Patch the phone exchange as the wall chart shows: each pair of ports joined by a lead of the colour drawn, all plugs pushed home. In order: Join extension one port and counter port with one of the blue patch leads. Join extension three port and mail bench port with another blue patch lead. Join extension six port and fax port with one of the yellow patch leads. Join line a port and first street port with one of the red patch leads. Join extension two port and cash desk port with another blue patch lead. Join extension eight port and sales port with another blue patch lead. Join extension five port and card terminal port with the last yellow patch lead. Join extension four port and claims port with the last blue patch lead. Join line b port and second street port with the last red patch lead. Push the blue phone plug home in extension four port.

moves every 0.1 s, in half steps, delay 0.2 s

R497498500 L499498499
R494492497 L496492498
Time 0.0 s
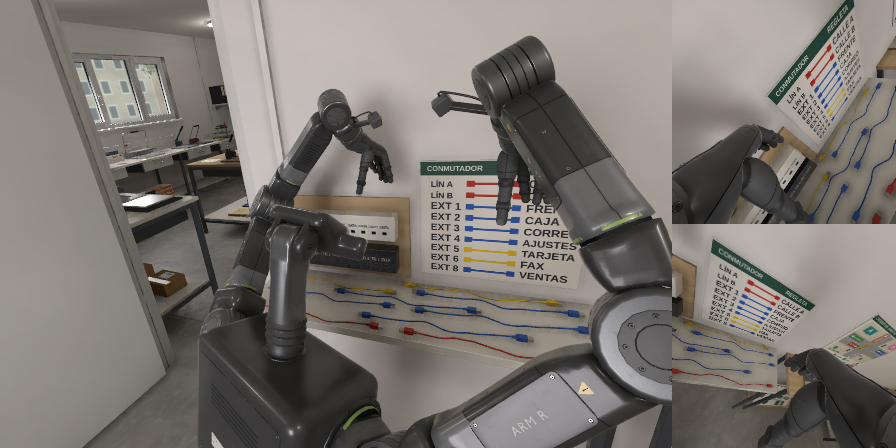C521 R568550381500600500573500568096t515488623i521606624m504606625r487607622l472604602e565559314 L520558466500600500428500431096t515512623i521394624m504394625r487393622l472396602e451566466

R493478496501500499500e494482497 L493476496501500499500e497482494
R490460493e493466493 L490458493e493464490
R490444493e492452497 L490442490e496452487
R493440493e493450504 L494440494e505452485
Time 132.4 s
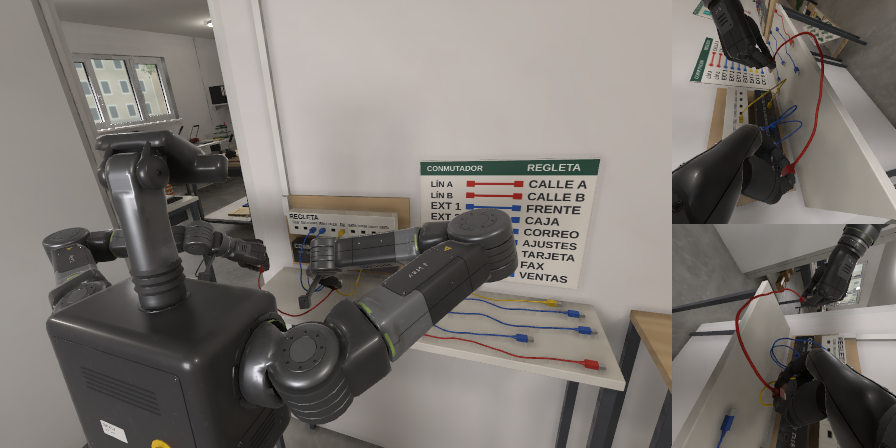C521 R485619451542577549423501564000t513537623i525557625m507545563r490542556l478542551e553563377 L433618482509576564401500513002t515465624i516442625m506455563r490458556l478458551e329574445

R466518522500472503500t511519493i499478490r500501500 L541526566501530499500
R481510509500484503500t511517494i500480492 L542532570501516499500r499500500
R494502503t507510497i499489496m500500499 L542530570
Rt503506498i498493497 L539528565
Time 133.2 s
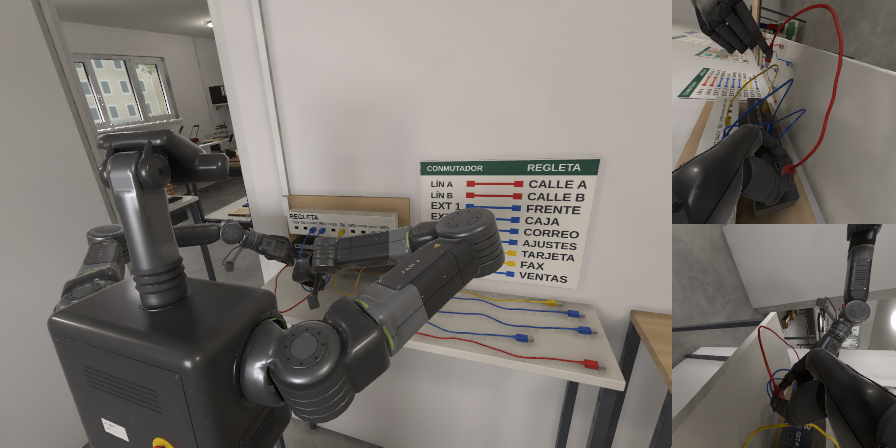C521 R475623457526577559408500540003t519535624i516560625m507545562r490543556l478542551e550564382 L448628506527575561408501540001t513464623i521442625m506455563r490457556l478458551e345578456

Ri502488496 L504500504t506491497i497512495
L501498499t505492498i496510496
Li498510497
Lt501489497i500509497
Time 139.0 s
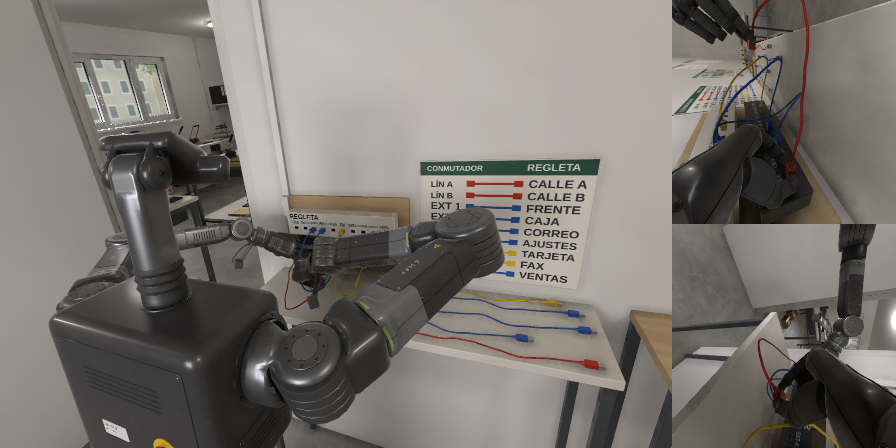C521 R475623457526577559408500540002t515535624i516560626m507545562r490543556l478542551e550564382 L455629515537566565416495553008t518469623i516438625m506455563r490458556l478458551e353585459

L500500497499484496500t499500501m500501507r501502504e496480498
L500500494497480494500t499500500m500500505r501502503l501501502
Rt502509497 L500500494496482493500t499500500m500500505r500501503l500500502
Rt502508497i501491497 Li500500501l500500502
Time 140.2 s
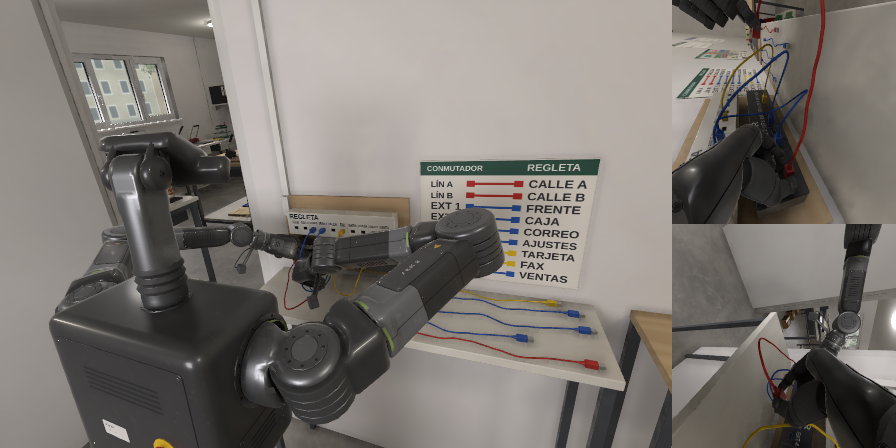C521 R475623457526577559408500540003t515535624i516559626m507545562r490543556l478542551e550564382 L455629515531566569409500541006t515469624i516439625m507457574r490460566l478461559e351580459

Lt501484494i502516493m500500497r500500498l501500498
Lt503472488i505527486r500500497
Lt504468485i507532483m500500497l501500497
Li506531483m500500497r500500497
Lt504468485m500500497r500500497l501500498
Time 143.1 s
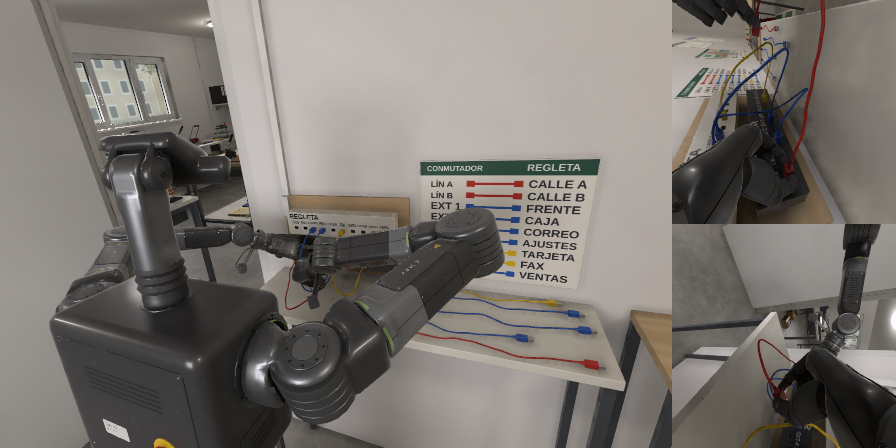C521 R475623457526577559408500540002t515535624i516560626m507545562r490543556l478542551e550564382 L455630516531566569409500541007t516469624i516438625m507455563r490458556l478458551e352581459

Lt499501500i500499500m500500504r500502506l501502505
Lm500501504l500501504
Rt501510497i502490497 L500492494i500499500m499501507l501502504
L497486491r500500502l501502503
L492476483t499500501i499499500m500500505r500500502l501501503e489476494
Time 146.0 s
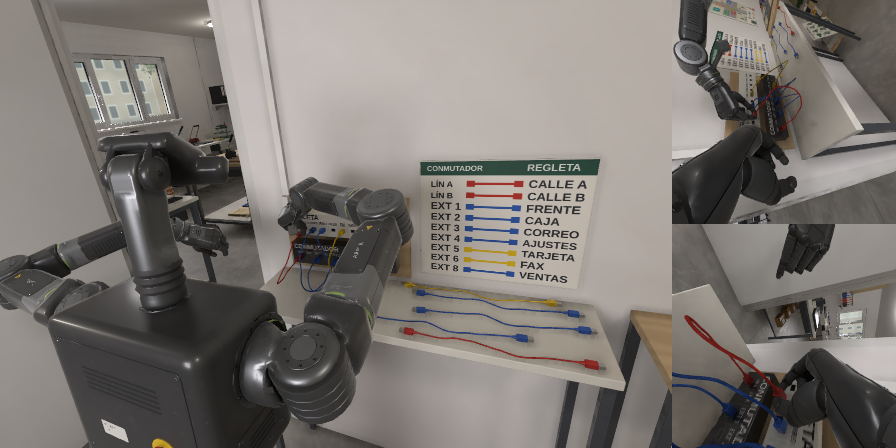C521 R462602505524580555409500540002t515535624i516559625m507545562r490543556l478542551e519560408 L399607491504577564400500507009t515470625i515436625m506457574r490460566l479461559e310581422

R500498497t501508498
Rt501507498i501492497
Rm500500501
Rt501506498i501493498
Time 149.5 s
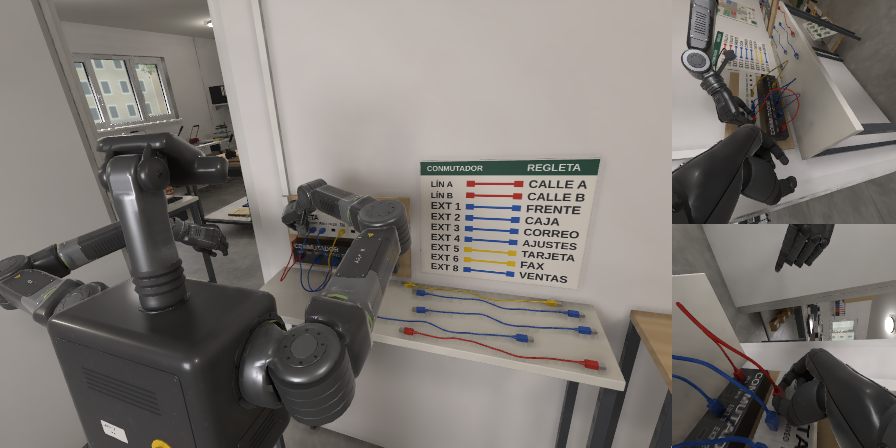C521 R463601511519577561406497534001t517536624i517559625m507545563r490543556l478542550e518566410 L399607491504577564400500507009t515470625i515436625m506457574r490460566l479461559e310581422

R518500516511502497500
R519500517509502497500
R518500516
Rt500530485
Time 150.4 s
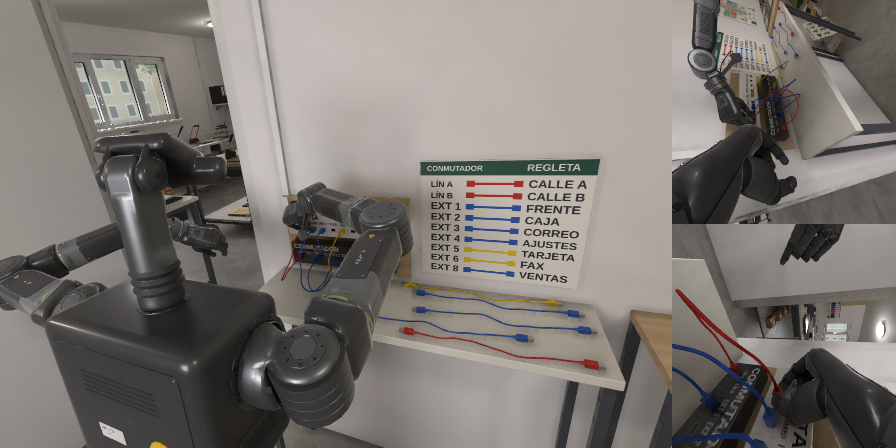C521 R464601513521571567406497533000t519537623i517559625m507545563r490543556l478542550e519567409 L399607490504577564400500507009t515470625i515436625m506457574r490460566l479461559e310581422

R499500496t500499500i499501500e497484497
R497500494t500498500i499501500e496492501
R500500494500500500500t500497500i499502500e499500501
R500500494e500502500
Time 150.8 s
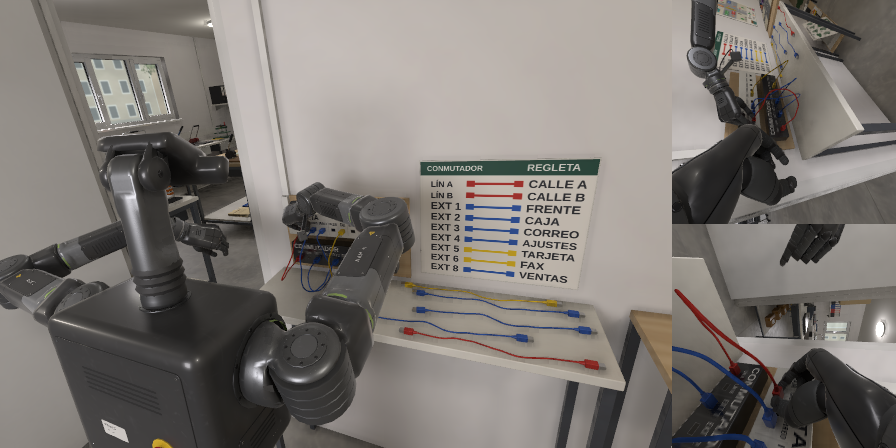C521 R464601513522570567406497534003t519535623i517561626m507545563r490543556l478542550e519565409 L399607491504577564400500507009t515470625i515436625m506457574r490460566l479461559e310581422

Rt501498500
Rt501497500
hold
Rt502498500
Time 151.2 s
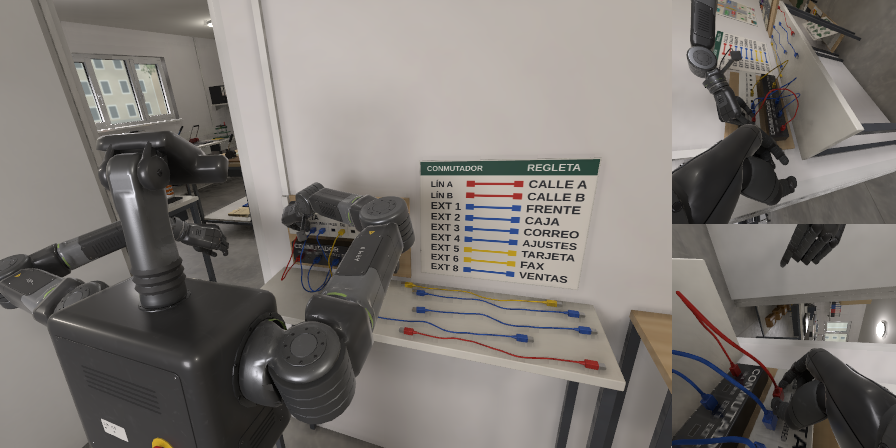C521 R463601512522571567406497534006t517533623i516563626m507545563r490543556l478542550e519564409 L399607491504577564400500507009t515470625i515436625m506457574r490460566l479461559e310580422

R502496496
R500492494
R499482487t502498501
R496472479
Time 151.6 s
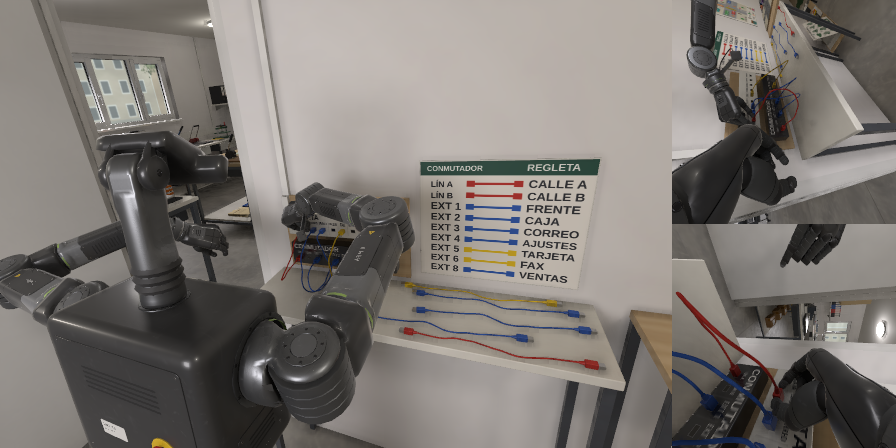C521 R463601512522571567406497534007t518532623i516563626m507545563r490543556l478542550e519564409 L399607491504577564400500507009t515470625i515436625m506457574r490460566l479461559e310580422

R493462460t499499501m500500502r500499502l500499501
R489456442t497500500r500498503l500499503
R496458424500502500500m500499507r500497505l501498506e531448463 L506496494
R509468411497506500500t497500500i499500499m500499504r500499506l500499504e539446451 L513494490
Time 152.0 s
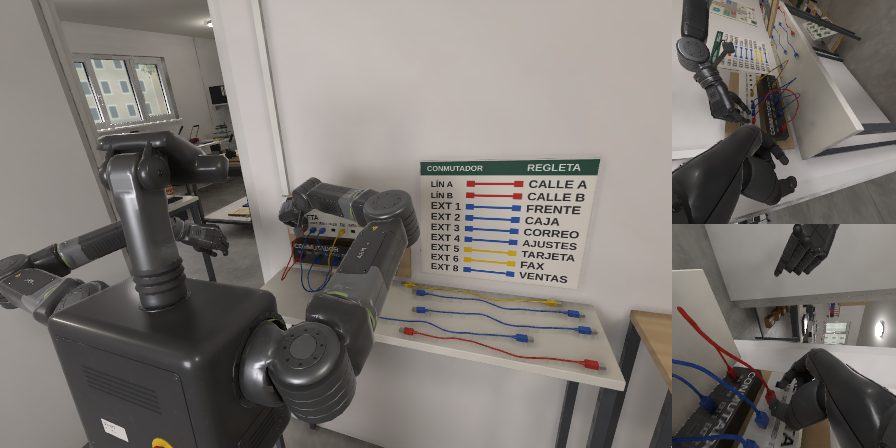C521 R462596507522570568406497534009t519530624i516563626m507545564r490542557l478541551e521560407 L399607491504577564400500507009t515470625i515436625m506457574r490460566l479461559e310580422

R532482406497510500500m500498505r500500504e551454440 L523492486500498500500
R558494404496514501500m500499504r500501503l500500502e563470432 L533490482
R579506406496518501500r500500502e570484425 L543488478500496500500
R590510409496522501500r500500502e571494421 L549484476
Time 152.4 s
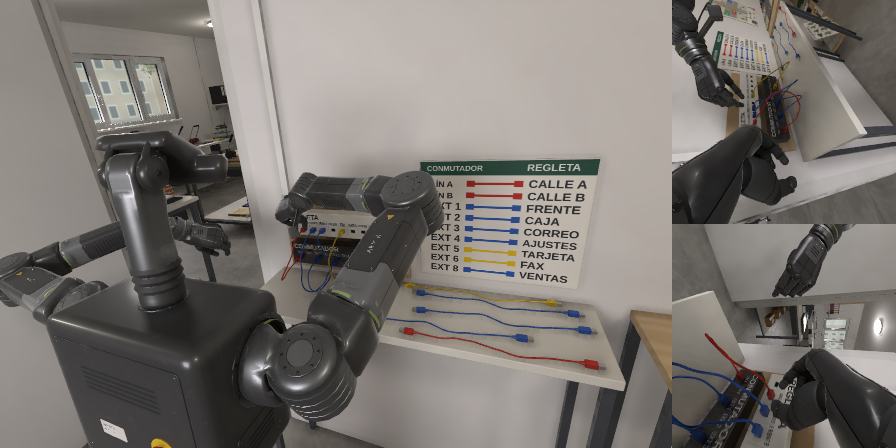C521 R465590489525571566408497539008t516530624i515563625m507543570r490541563l478540556e530550397 L402606489504577564400500506009t515470625i515436625m506457574r490460566l479461559e310580423

R597514410496524501500m499501502l501500502e567500417 L549486476500496500500
R597516410493524501500r500499501e563504412 L547488474500496500500
R597516410494524500500r500499501 L547488474500496500500
R597514410494524500500 L549484476501496501500e527468532
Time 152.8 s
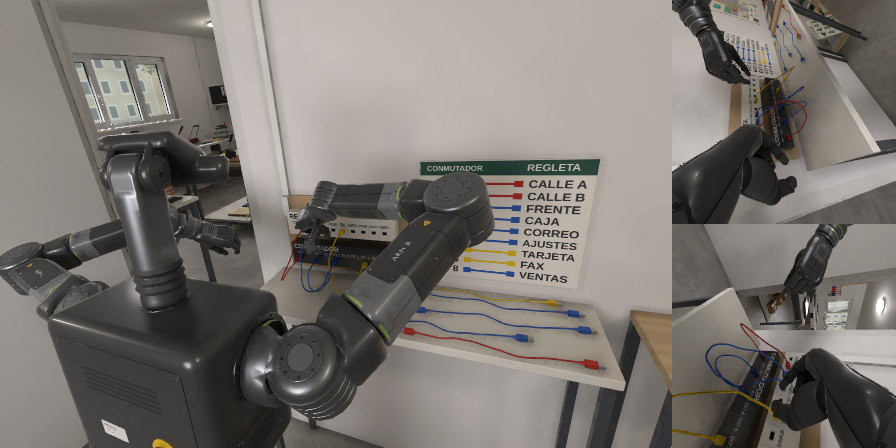C521 R484593471534573560415497552008t515530624i515564625m506543573r490541565l478540558e544549381 L411604485502577564400500504009t515470625i515436625m506457574r490460566l479461559e314576429

R598516409494524500500l500499501 L550486474500496500500e536468535
R598516409493522501500m500500501 L550486474500496500500e535468533
R593516415494522500500 L546488476500496500500e536474532
R584512423496520501500 L542488480e535472528
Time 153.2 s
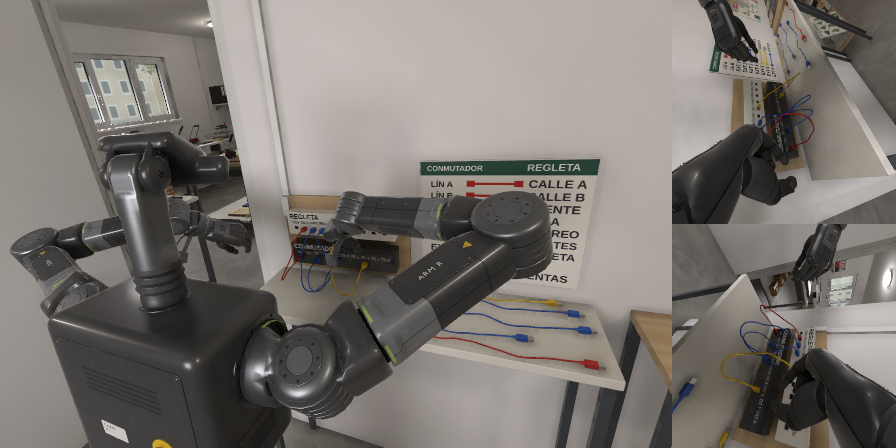C521 R503596452542575551424498565008t515530624i515564625m506543574r490540566l479539559e556552361 L421602480500577564400500501009t515470625i515436625m506457574r490460566l479461559e320571435

R567512439496516501500 L532490484500498500500
R546506459497512500500 L523492489
R525504477 L511496495
R510500490 L503498497
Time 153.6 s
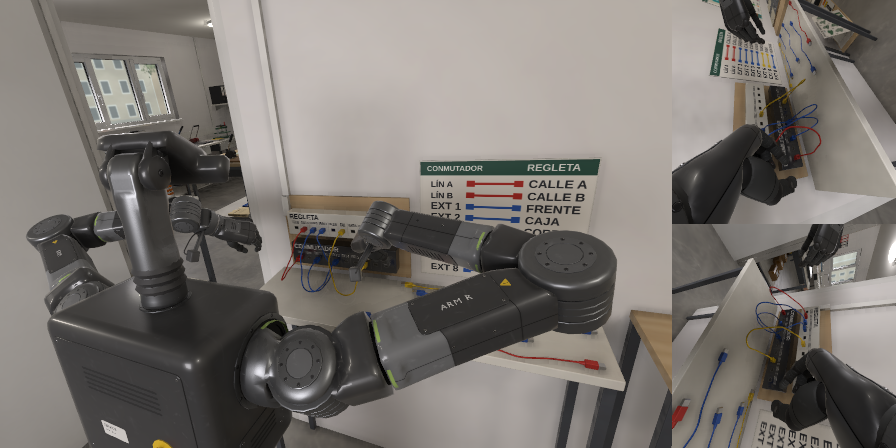C521 R519599438547576544433499574008t515530624i515564625m506543574r490540566l478539560e562559341 L429600477499577564400500499009t515470625i515436625m506457574r490460566l479461559e327565441

hold
hold
hold
hold
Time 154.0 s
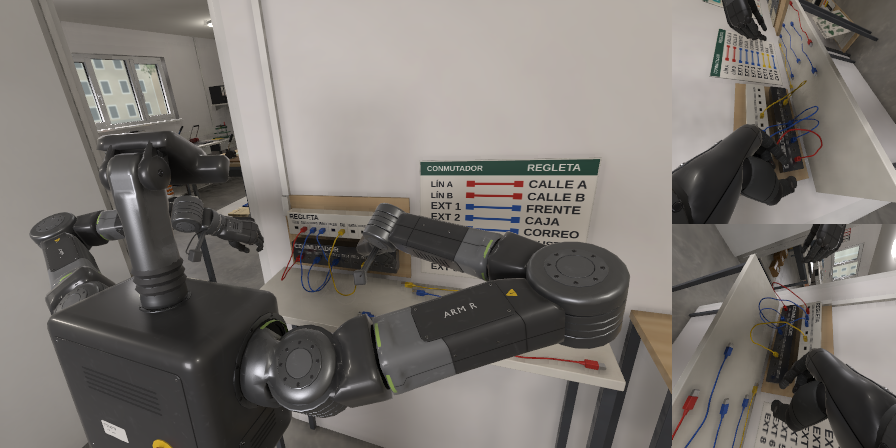C521 R521599436548576543434500575008t515530624i515564625m506543574r490540566l478539560e563562337 L430599476499577564400500499009t515470625i515436625m506457574r490460566l479461559e329564442

hold
L500500500
R499500501 L499500501
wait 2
R500498500
hold
B500499500
B500491500
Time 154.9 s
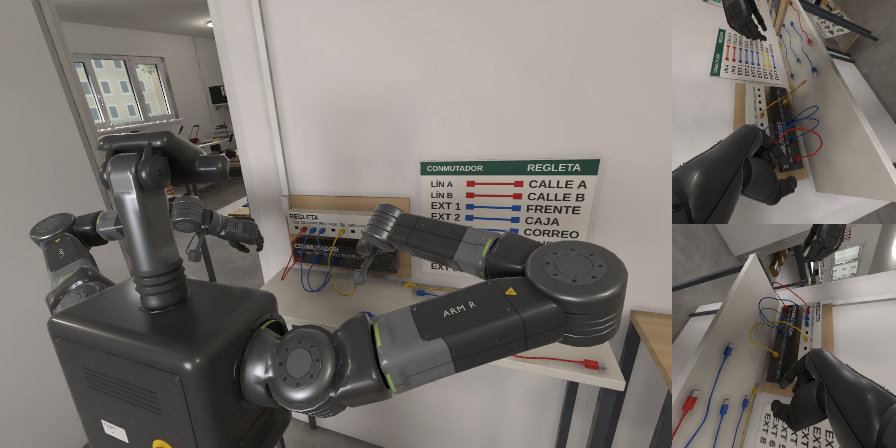C521 R521600436548576543434500575008t515530624i515564625m506543574r490540566l478539560e563561337 L430600476499577564400500499009t515470625i515436625m506457574r490460566l479461559e328565442

B500477500
B500462500
B500452500
B499449500
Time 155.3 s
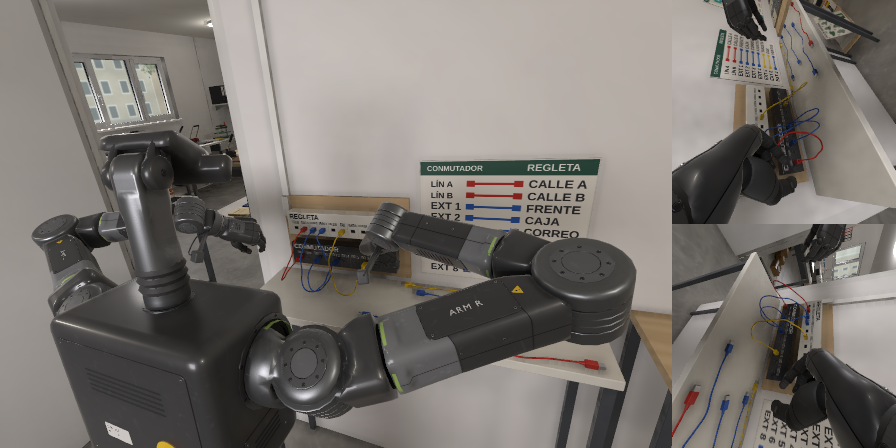C521 R525599435549576543434500575008t515530624i515564625m506543574r490540566l478539560e566561336 L433600475499577564400500499009t515470625i515436625m506457574r490460566l479461559e332565441

B499454500
R489496503499500499500 B500466500
B500483500
hold
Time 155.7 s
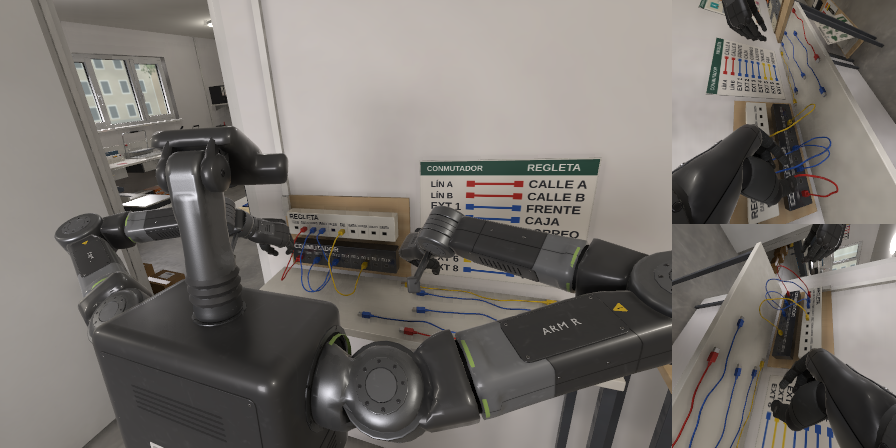C521 R546600425548576543434499575008t515530624i515564625m506543574r490540566l478539560e584562327 L454599465498577564400499499009t515470625i515436625m506457574r490460566l479461559e350565433

R489496505
hold
hold
hold
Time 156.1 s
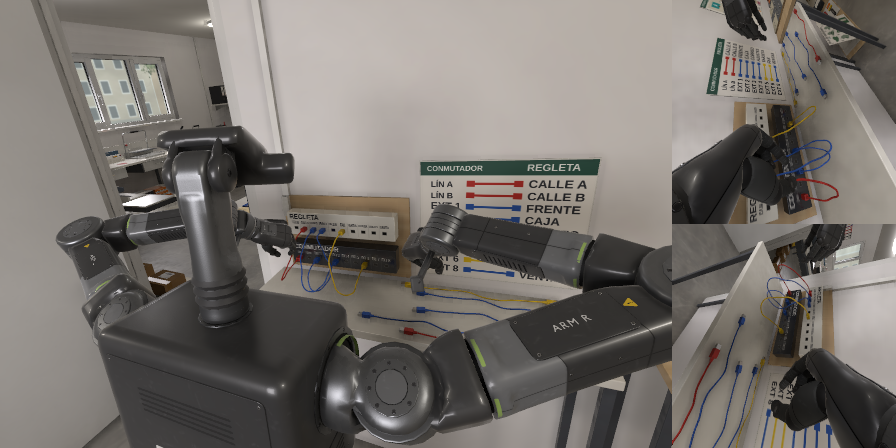C521 R545599425549576542434500575008t515530624i515564625m506543574r490540566l478539560e588561327 L454600465499577564400500498009t515470625i515436625m506457574r490460566l479461559e353565430

hold
hold
hold
R507502499500504500500t500497500i500503500 L507506496500496500500t500501500i500499500
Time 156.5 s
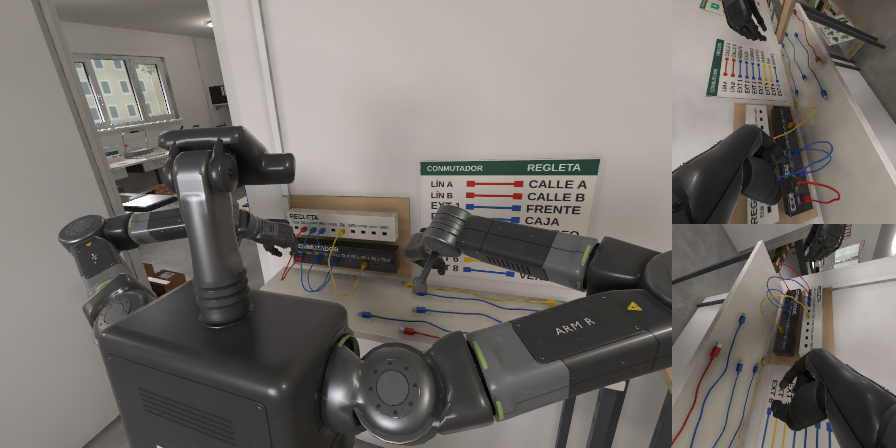C521 R547600425549576542434500575008t515530624i515564625m506543574r490540566l478539560e588561326 L455599465499577564400500499009t515470625i515436625m506457574r490460566l479461559e354565431

R521510496500510500500 L523514489499490499500t500503500i500497500
R545524493500522503500 L549530481499480499500
R565536490500532506500 L571542473496470498500
R585546488498540507500 L594558463496460498500
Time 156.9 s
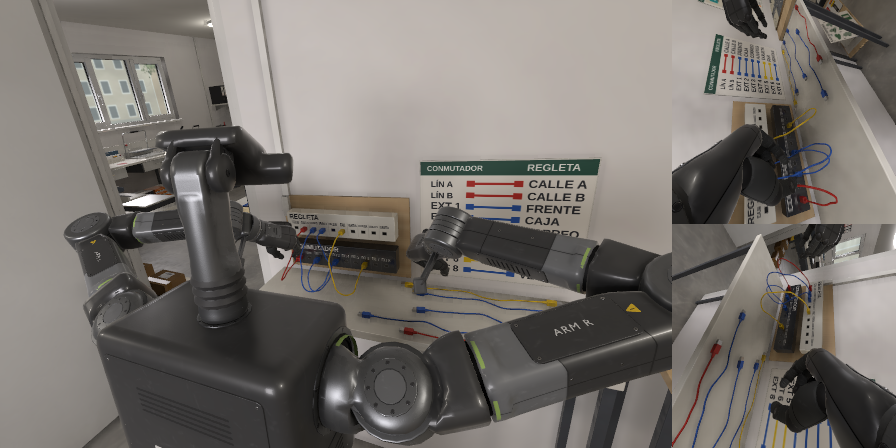C521 R548600424550576541436500577011t515528624i515566625m506543574r490540566l478539560e588562326 L457601464497577564400500496010t515471625i515435625m506456574r490460566l479461559e356564433

R599552486498548507500 L607566459496452496500e695482571
R606556484500550506500e503526480 L616572456496448496500e717498554
R608558486500552506500e503520486 L614574458496448496500e719518530
R602554486500552506500 L610570459496450496500e701536505
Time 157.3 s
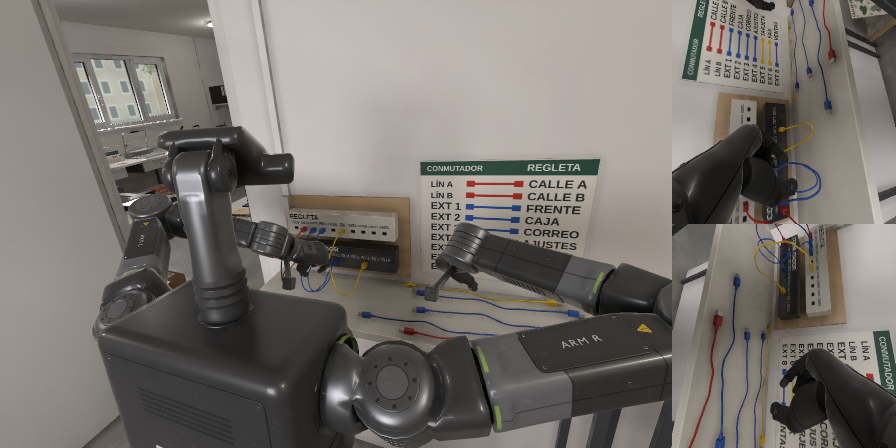C521 R567611421556580523464498593013t515527624i515566625m506543575r490540566l478539560e589568321 L476614456480579557406501465013t515473625i515433625m506456574r490460566l479461559e385560446

R595558487498552504500 L604570464496448496500e686548483
R577560493498554504500 L588564482494446497500
R558564500498556504500 L572554503496446496500
R532562508498552504500 L549540522497450497500
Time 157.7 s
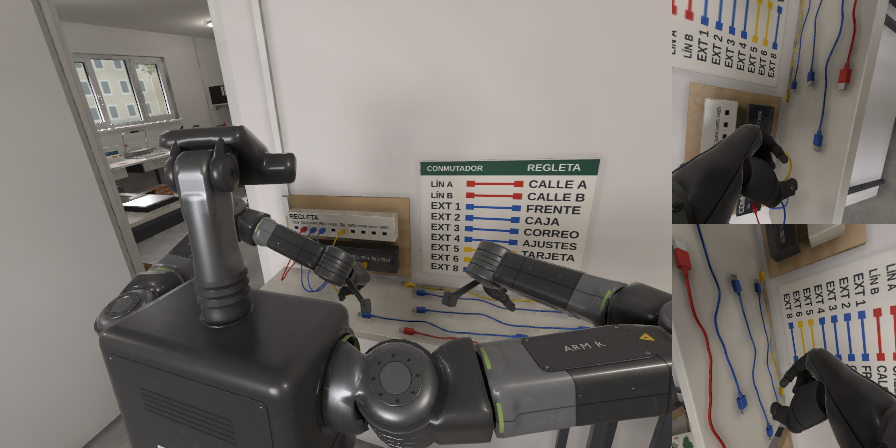C521 R589624418557582501500498600013t515527624i515566625m506543575r490540566l478539560e590572320 L498629448463582544425501434013t515473625i515433625m506456574r490460566l479461559e426566449

R514556512498546504500 L530530532497454497500
R504540510499534501500 L516518529497466497500
R500524506500522500500e496498537 L508510520499478499500
R497510503 L503502509e511514495
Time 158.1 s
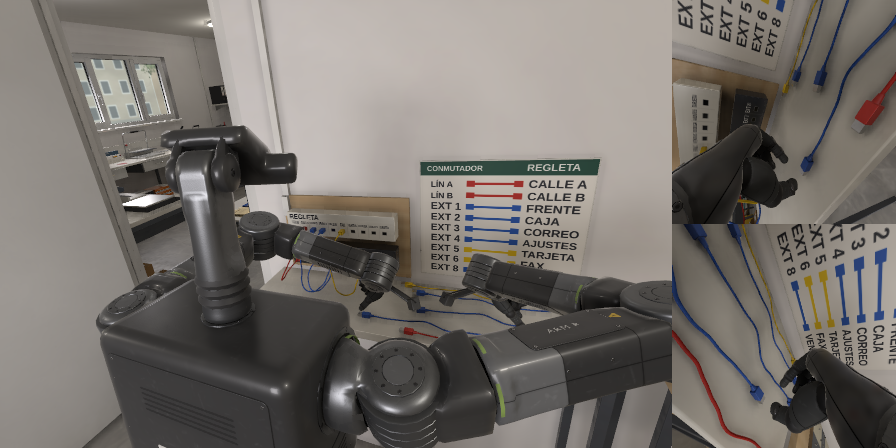C521 R596637418551584481535500594013t515527624i515566625m506543575r490540566l478539560e590573332 L508638452451583526453500412013t515473625i515433625m506456574r490460566l479461559e445576443

R497502500500504500500 L499498501e503512500
hold
hold
hold
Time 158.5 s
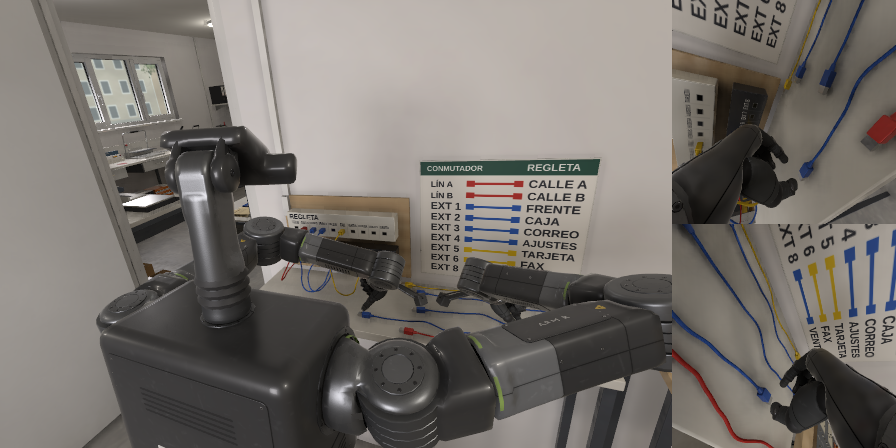C521 R596639419549584477542500591013t515527624i515566625m506543575r490540566l478539560e590574337 L509639454450584523459500409013t515473625i515433625m506456574r490460566l479461559e448579442

hold
hold
R496496498
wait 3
Le500516500
Le494542503
Le496564501
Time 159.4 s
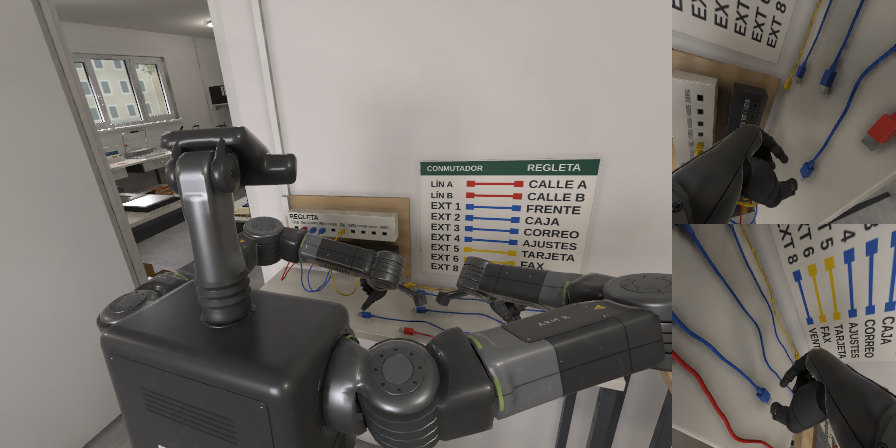C521 R595639419549584477541500591013t515527624i515566625m506543575r490540566l478539560e590574337 L509639454450584523458500409013t515473625i515433625m506456574r490460566l479461559e447579442

L497500500e496570498
Le497570494
Le499568490
hold
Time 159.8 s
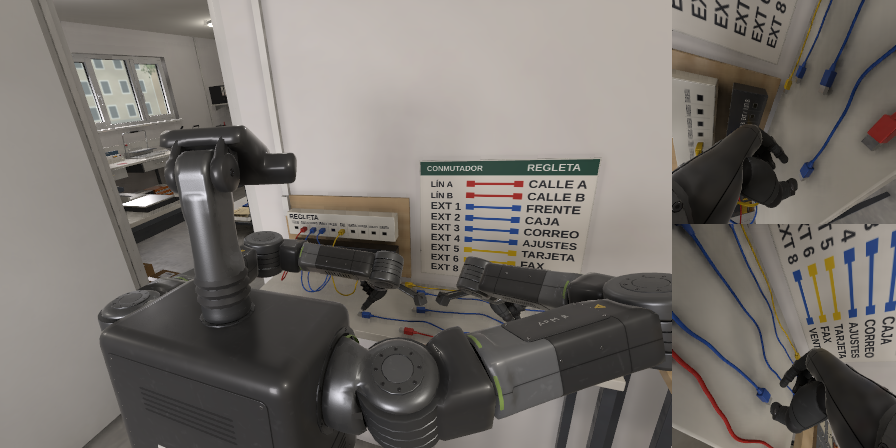C521 R595639419549584477541500591013t515527624i515566625m506543575r490540566l478539560e590574337 L509639454450584522458500409013t515473625i515433625m506456574r490460566l479461559e446590443

Le500522494
hold
hold
hold
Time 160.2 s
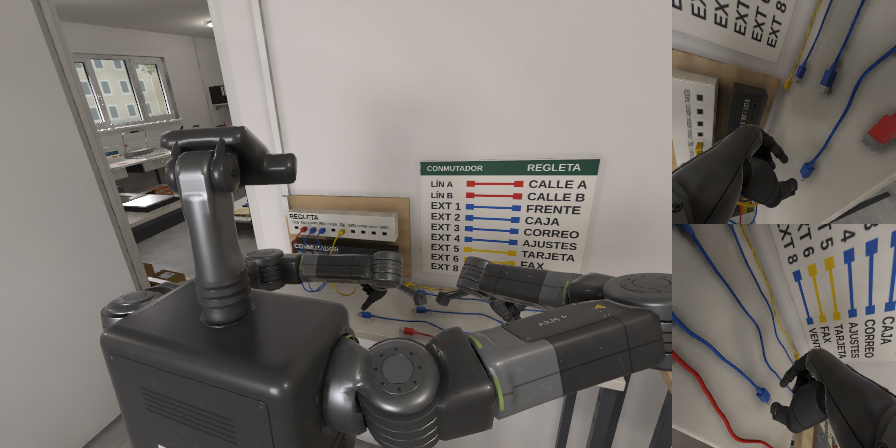C521 R595639419549584477541500591013t515527624i515566625m506543575r490540566l478539560e590574337 L509639454450584523458500409013t515473625i515433625m506456574r490460566l479461559e445599441

hold
Re503518494
Re504534490
Re505544487
Re503542489
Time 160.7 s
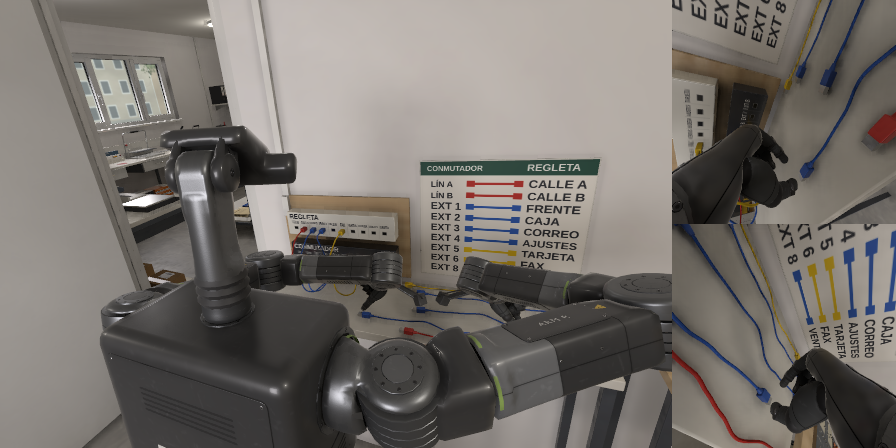C521 R595639419549584477541500591013t515527624i515566625m506543575r490540566l478539560e590575337 L509639454450584523458500409013t515473625i515433625m506456574r490460566l479461559e446600441

Re502542493
Re500542494 L497498500
Re499542493
Re497544494
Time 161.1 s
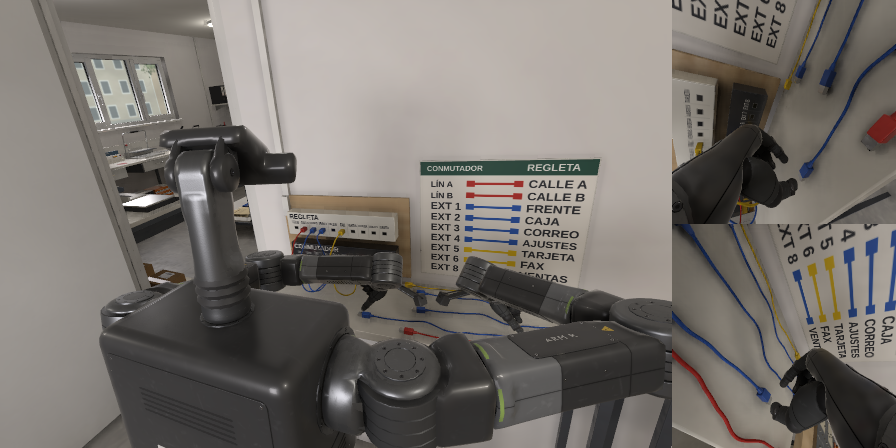C521 R595639419549584477541500591013t515527624i515566625m506543575r490540566l478539560e590583335 L509639454450584523458500409013t515473625i515433625m506456574r490460566l479461559e446600441

Re497542494
Re496542496
Re494542497
Re493544496
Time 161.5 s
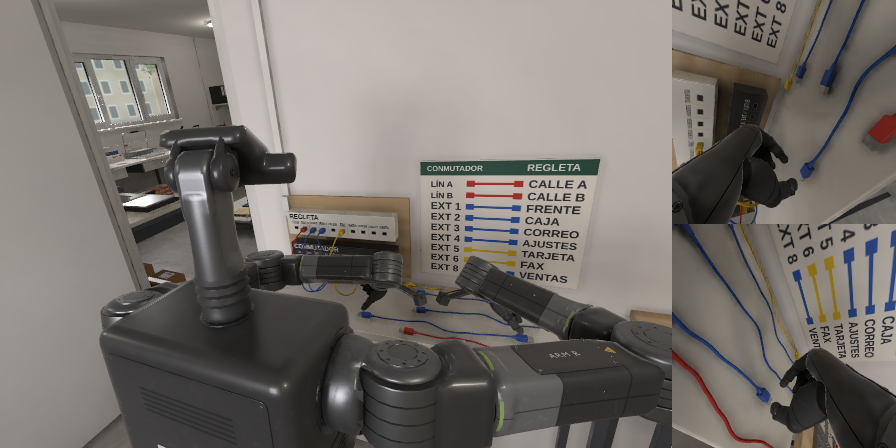C521 R596639419549584477541500591013t515527624i515566625m506543575r490540566l478539560e590592334 L509639454450584523458500409013t515473625i515433625m506456574r490460566l479461559e446600441

Re490546498
Re490544498
hold
hold
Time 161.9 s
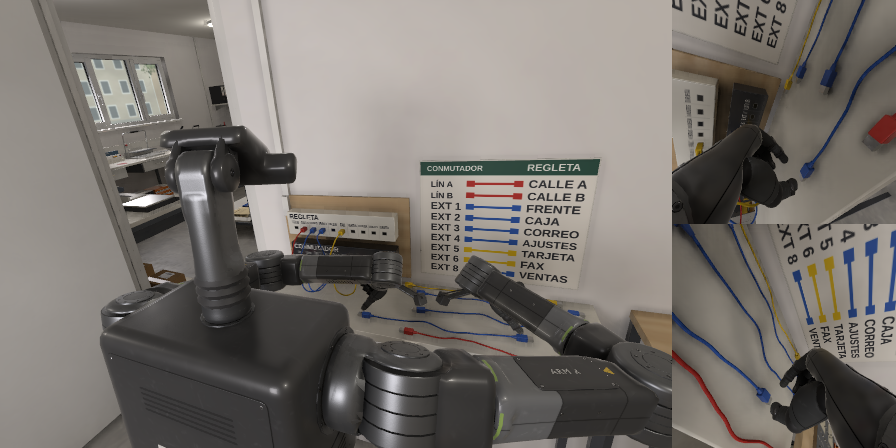C521 R595639419549584477541500591013t515527624i515566625m506543575r490540566l478539560e588601334 L509639454450584523458500409013t515473625i515433625m506456574r490460566l479461559e445599441

hold
hold
R499508499 L499506496
R500518497500498500500 L500518494500498497500e504498499
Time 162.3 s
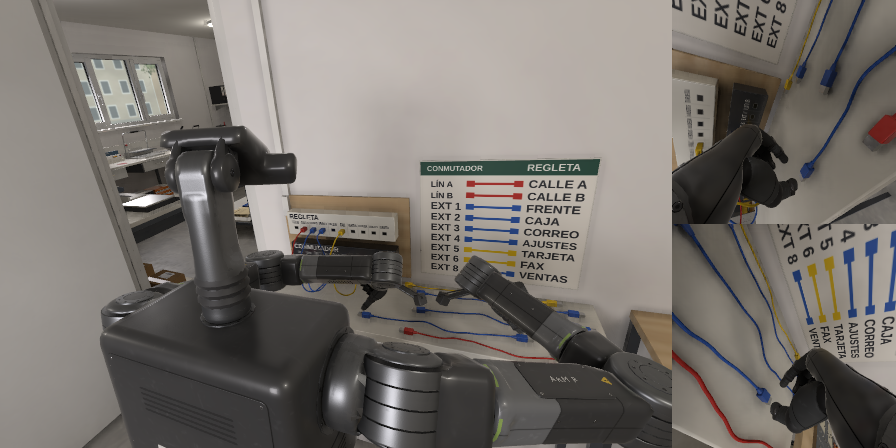C521 R595639419549584477541500591013t515527624i515566625m506543575r490540566l478539560e588604334 L509639454450584523458500409013t515473625i515433625m506456574r490460566l479461559e446600441

R500532497 L500532494e504496499
R500536497501498499500 L499536496e503502497
R499534499 L499532496
R499524499 L497524497
